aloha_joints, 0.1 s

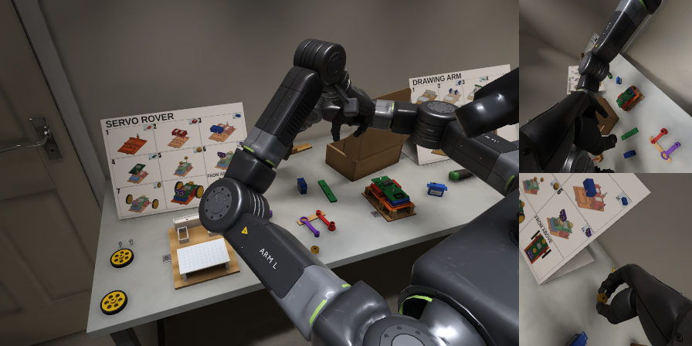R joints 98 18 -90 57 69 -61 39, 711 -105 105, 0 0 -100, 100 10 0, 13, tips 15 31 124, 23 59 125, 6 59 125, -10 42 56, -22 42 51. L joints 96 6 -48 89 89 -91 -29, 438 -91 301, 29 -8 -95, 26 97 0, 22, tips 15 -21 124, 16 -72 125, 6 -44 74, -10 -40 66, -22 -39 59. Torso joints 225. Base. Camera -22 424 667, 70 -42 -57, -54 -84 -4
[1.668, 0.105, -0.834, 1.554, 1.553, -1.597, -0.500, 0.23, 0.015, -0.021, 0.124, 0.016, -0.072, 0.125, 0.006, -0.044, 0.074, -0.010, -0.040, 0.066, -0.022, -0.039, 0.059, 1.714, 0.316, -1.566, 1.001, 1.200, -1.071, 0.680, 0.13, 0.015, 0.031, 0.124, 0.023, 0.059, 0.125, 0.006, 0.059, 0.125, -0.010, 0.042, 0.056, -0.022, 0.042, 0.051, 0.225, 0.000, 0.000, 0.000]

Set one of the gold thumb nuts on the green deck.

[1.669, 0.104, -0.834, 1.553, 1.553, -1.597, -0.500, 0.23, 0.015, -0.021, 0.124, 0.015, -0.071, 0.125, 0.006, -0.044, 0.074, -0.010, -0.040, 0.066, -0.021, -0.039, 0.059, 1.792, 0.407, -1.508, 1.106, 1.297, -1.145, 0.541, 0.00, 0.017, 0.050, 0.118, 0.022, 0.050, 0.122, 0.006, 0.050, 0.121, -0.010, 0.044, 0.055, -0.022, 0.042, 0.051, 0.224, 0.000, 0.000, 0.000]
